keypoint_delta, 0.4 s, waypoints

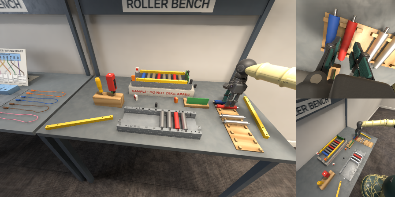R 512 483 597, 0 100 -1, -12 -1 -99, 34. Base. Camera 543, 0 61 80, 100 0 0

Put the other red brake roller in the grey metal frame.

R502531500499500501500500500 B500500500
